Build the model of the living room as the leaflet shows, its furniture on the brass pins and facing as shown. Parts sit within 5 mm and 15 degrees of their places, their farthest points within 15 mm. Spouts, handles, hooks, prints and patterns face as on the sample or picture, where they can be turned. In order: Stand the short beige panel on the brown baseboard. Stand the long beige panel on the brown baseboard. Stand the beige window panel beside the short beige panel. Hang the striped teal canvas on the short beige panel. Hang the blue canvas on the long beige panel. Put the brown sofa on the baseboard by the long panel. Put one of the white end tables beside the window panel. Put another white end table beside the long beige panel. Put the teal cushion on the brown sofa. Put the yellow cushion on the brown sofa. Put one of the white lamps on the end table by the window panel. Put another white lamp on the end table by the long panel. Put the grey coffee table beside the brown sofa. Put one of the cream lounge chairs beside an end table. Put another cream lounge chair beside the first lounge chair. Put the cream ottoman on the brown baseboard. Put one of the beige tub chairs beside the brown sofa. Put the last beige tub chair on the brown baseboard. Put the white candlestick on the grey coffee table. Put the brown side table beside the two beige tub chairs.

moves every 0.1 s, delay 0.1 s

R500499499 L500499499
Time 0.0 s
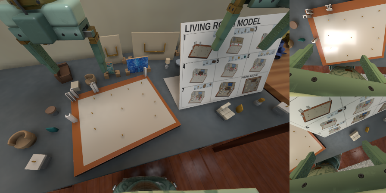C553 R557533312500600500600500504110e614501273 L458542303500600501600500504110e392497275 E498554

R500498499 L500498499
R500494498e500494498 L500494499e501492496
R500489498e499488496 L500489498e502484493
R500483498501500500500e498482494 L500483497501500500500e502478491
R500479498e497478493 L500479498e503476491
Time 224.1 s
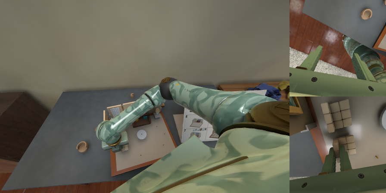C549 R465649291499600500597501525012e525574326 L390585254500600500595500532070e371554188 E470549

R501500500500500500500
hold
hold
hold
R500491500
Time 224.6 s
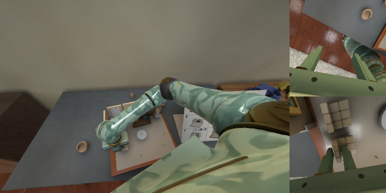C549 R465649291499600500597501525021e525574326 L390585254500600500595500532070e371554188 E470549

R500482500500500500510
R500474500
R500468499500500500524
R500462500
R500460500500500500509
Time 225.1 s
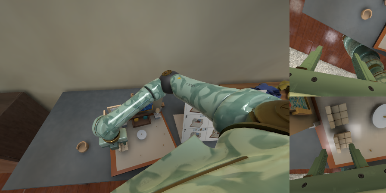C549 R465635291499600500597501525051e524565330 L390585254500600500595500532070e371554188 E470549

R500465500
R500476500
R500487500
hold
hold
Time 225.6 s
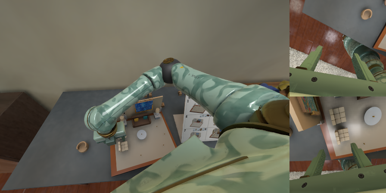C549 R465624291499600500597501525060e523557333 L390585254500600500595500532070e371554188 E470549

hold
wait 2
B502507496
B506518488
B511530480
B515541473
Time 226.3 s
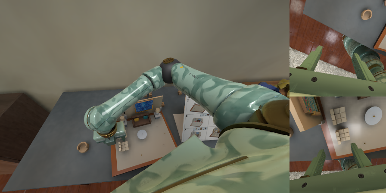C549 R464624291499600500597501525060e522557332 L390584254499600500595501532070e369554188 E470549

B518550467
B520555464
B521557463
B521556463
B519552465
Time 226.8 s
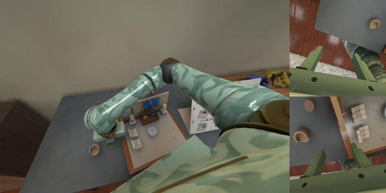C549 R465624291499600500597501525060e521557332 L390585254499600500595500532070e367554190 E470549

B516544471
B512534478
B508522485
B503510493
hold
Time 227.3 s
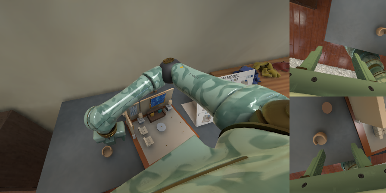C549 R465624291499600500597500525060e524557333 L391585254500600500595500532070e372554189 E470549

hold
hold
hold
hold
hold
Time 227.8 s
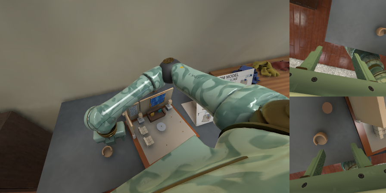C549 R465624291499600500597501525060e523557333 L390585254500600500595500532070e371554188 E470549

hold
R497493506501496500500
R492486513501490500500
R487477521502484501500
R484472528502480501503
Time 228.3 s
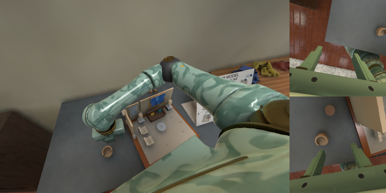C549 R463622293499600501595501532060e523555333 L390585254500600500595500532070e371554188 E470549

R482472535503475501500
R481477541503471502500
R483490546503468502500e509509502
R485503549503467503503
R488514548503468503500
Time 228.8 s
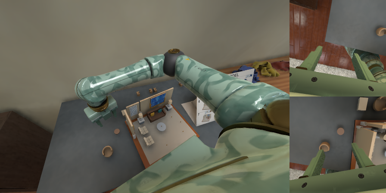C549 R453610315493600504566501575066e527553335 L390585254500600500595500532070e371554188 E470549

R490520547503469504500
R492525545502469504500
R495529543502469504503
R499533540501468504500
R505536535501468505500
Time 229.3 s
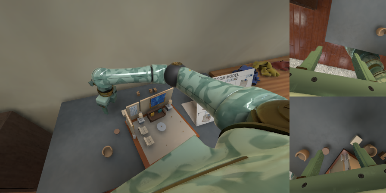C549 R449620337485599502521501598069e530563333 L390584254500600500595500532070e371554188 E470549

R514539525500468505500
R523541515500471505500
R526540506500476504500
R525536501500481503500
R518529499500487502500
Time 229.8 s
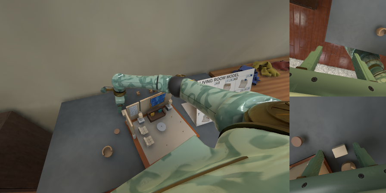C549 R456640349478597493470500595069e536574329 L390584254500600500595500532070e371554188 E470549

R510521499500492501500
R504511499
hold
hold
R500499500
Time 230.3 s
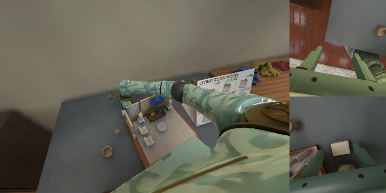C549 R462650349478597490457500590069e539579328 L390584254500600500595500532070e371554188 E470549

hold
hold
hold
R499499500
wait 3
R501504501499501500500
R501510503499502500500
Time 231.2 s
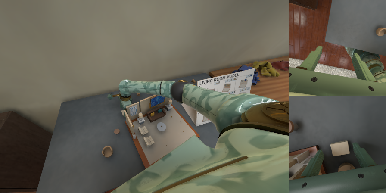C549 R461649349478597490457500590069e539579328 L390584254500600500595500532070e371554188 E470549

R500515502500502500500
R500517501
R501516501
R500512500
R500507500
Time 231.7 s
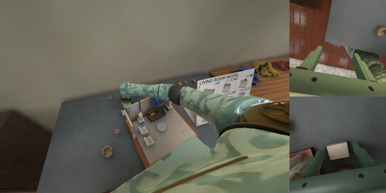C549 R461657350478597490459500591069e536581325 L390584254500600500595500532070e371554188 E470549

hold
hold
R501499500500500500460
R501499500500500500460
R500499500500500500460
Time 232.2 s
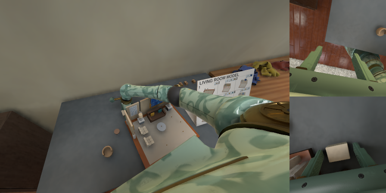C549 R461659350477597490459500591063e535582324 L390584254500600500595500532070e371554188 E470549

R500500500500500500490
R500500499500500500490
R500500499500500500490
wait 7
R501500500
hold
hold
hold
R501490501500499500500
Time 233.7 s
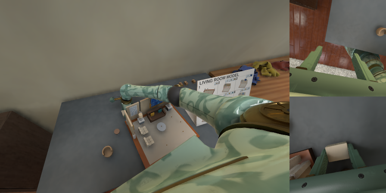C549 R461658350477597490459500591045e535582324 L390584254500600500595500532070e371554188 E470549

R502480502500497500500
R504471507500491500500
R507469510500486500500
R508467514499483500500
R509468514499482500500
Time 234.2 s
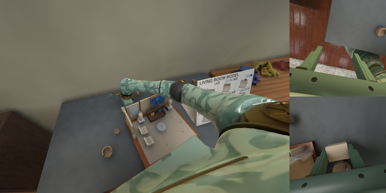C549 R463648352479597488449500586045e538578328 L390584254500600500595500532070e371554188 E470549

R510470514499482500500
R510470514500482500500
R511470512500482500500
R513470510500482500500
R515469506499482500500
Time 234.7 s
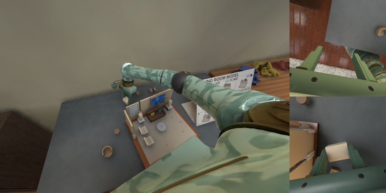C549 R468632360484597481424500565045e539570332 L390584254500600500595500532070e371554188 E470549

R518468501499482499500
R523467492500482499500
R529467482500484500500e533484508
R532471471499487500500
R533476463498489500500
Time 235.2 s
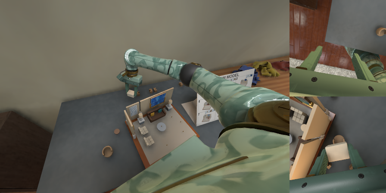C549 R479616358490597478407499538045e549562336 L390585254500600500595500532070e371554188 E470549

R534483459498489499500
R534489457499488499500
R535495454499487499500
R536500453498485500500
R535505454498483500500
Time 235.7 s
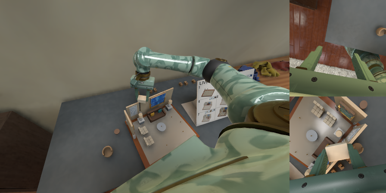C549 R496608338495597477401499517045e570558335 L390585254500600500595500532070e371554188 E470549

R534509455499482499500
R533512457499482499500
R532514458499482499500
R531519460499482500500
R530524460499482500500
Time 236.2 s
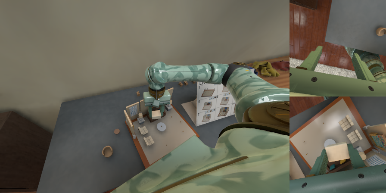C549 R515613313504597476402500481045e587561328 L390585254500600500595500532070e371554188 E470549

R528531464499484500500
R525537468499485500500
R521544473500488500500
R516547480500491500500
R511545487500494500500
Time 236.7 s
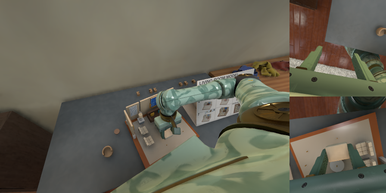C549 R527630298510597477409500458045e593567321 L390585254500600500595500532070e371554188 E470549

R506540493500497500500
R503531496
R501521498
R500510500
hold
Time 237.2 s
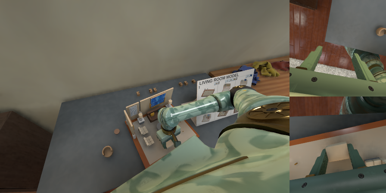C549 R530649294512597478412500453045e593576316 L390585254500600500595500532070e371554188 E470549

R500499500500499500500
hold
hold
R500500500
R499502501501501501500
R499504502502501501500
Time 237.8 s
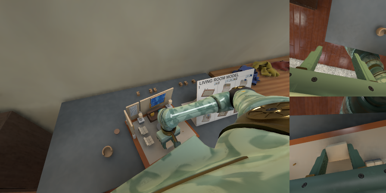C549 R530650294512597478412500452045e593576316 L390585254500600500595500532070e371554188 E470549

R499505502502501501500
R498505502502501502500
R499505501
R500506500
R500506500
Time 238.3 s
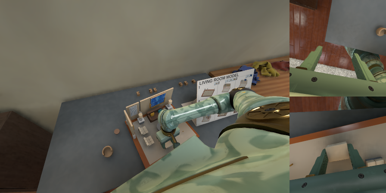C549 R530652295509598480411499454045e593577315 L390585254500600500595500532070e371554188 E470549

R500506500
R500506499
R500507499
R501507499
R501509499
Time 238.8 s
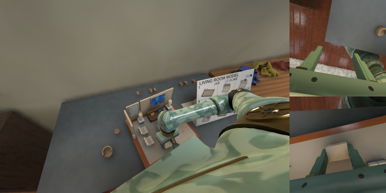C549 R529655296509598480411499454045e593578314 L390585254500600500595500532070e371554188 E470549

R501511498
R500500500
hold
hold
hold
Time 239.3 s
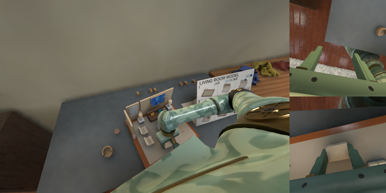C549 R529654295509598480411499454045e593578314 L390585254500600500595500532070e371554188 E470549

hold
hold
R500500499500500500511
hold
hold
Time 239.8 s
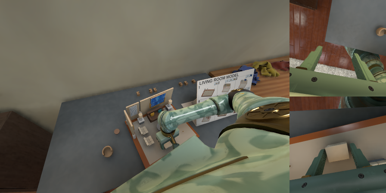C549 R529655295509598481411499454056e593578314 L390585254500600500595500532070e371554188 E470549

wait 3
R500491500
R499481500500501500500
R493471500500504500500
R484467498500509500503
R470467495500517500500
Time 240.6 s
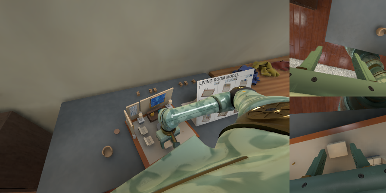C549 R528646295508598480410499457056e592575317 L390585254500600500595500532070e371554188 E470549

R457470493500524499500
R449475492499528499500
R446479492499529500506
R444484492500529500500
R443488493500529500506
